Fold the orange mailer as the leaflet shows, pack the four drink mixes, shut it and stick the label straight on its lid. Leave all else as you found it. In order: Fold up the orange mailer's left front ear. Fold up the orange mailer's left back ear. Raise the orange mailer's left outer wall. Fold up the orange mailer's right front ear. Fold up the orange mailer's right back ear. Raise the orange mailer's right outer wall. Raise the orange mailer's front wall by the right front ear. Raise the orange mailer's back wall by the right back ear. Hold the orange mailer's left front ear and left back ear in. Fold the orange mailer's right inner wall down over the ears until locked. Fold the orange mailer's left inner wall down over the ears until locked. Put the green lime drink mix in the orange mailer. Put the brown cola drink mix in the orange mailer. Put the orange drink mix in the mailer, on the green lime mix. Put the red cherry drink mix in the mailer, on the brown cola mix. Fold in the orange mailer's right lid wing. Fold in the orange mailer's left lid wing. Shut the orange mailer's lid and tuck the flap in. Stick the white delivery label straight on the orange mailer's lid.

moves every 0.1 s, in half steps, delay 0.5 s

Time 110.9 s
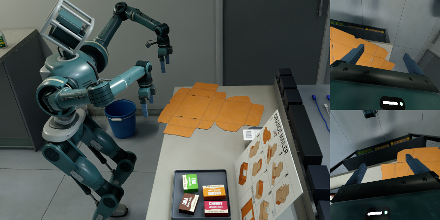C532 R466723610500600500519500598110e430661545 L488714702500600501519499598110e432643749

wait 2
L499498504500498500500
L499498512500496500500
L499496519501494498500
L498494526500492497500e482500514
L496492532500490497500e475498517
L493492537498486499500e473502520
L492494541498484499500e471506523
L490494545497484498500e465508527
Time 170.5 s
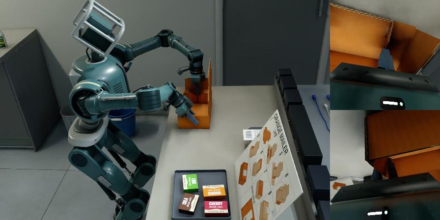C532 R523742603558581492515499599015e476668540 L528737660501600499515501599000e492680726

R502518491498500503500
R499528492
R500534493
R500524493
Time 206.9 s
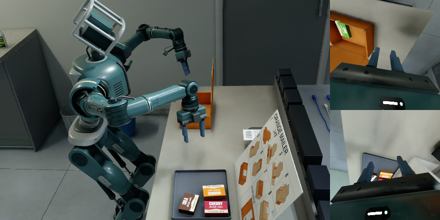C532 R516721539504598480591504541065e449664512 L517718685521594472521524595031e459680757

R480528396500538497500
R479526397501538498500e482512491
R476524401501536498500e489506495
R478518415500530497500e489510495
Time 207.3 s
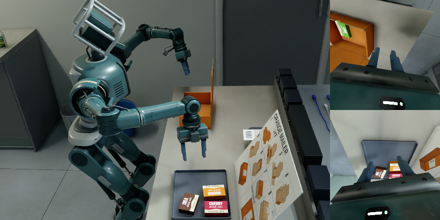C532 R513727516500598479599503515065e441669506 L517718685521594472521524595031e459680757

R481514434500524497500e494512495
R489508465501514498500
hold
hold
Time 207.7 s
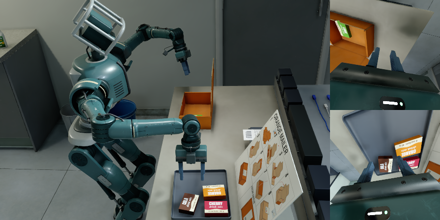C532 R509733494496598480599502487065e437673504 L517718685521594472521524595031e459680757

R502500501
hold
R498512499
R498524499500502500500
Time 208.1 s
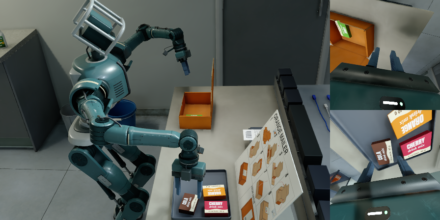C532 R506736480494598482595500469065e435675503 L517718685521594472521524595031e459680757

R497534498
R498536499500502500500
R498530499
R500520500
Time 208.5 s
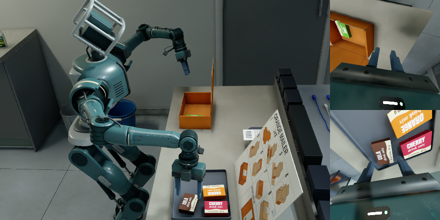C532 R506736480494598482595500469065e435675503 L517718685521594472521524595031e459680757

R500510500
hold
hold
hold
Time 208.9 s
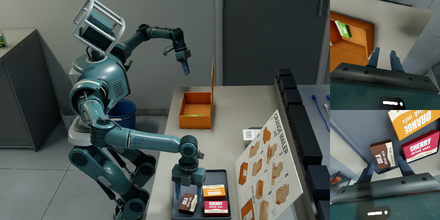C532 R505742480494598482595500468065e436677503 L517718685521594472521524595031e459680757

R500500500500500500497
hold
R500500500500500500497
hold
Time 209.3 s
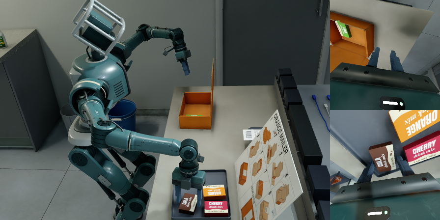C532 R505745480494598482595500468065e436678503 L517718685521594472521524595031e459680757

R500500500500500500497
hold
R500500500500500500497
hold
R500500500500500500497
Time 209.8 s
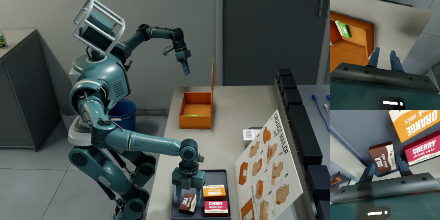C532 R505745480494598482595500468059e436678503 L517718685521594472521524595031e459680757

hold
R500500500500500500497
hold
R500500500500500500497
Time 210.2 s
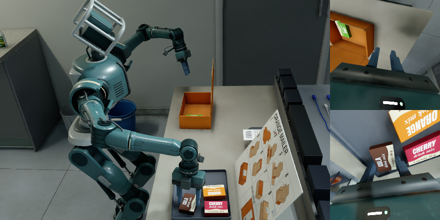C532 R505745480494598482595500468055e436678503 L517718685521594472521524595031e459680757

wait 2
R500486500500500500497
R500470503
R504452515498496499500
R509442532497490500500
R516446559498480503500
R523456587498472503500e516474509
R523466604498468503500
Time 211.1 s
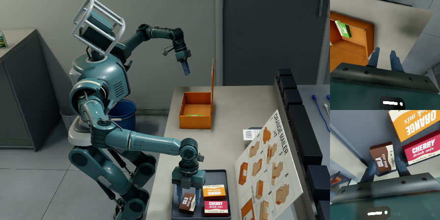C532 R505744480494598482595500468053e436677503 L517718685521594472521524595031e459680757

R521468607498468503500 L500500500
R516470606499468504500
R515472608500468503500
R510476609500468503500
